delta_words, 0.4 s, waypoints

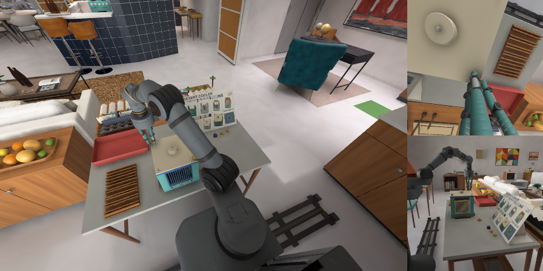R -291 631 533, -1 100 0, -18 0 -98, 25. Base. Camera 873, 0 74 67, 100 0 0

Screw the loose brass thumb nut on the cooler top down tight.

R right 1 down 1 near 1 tipnear 1 cw 40 close 25 B500500500
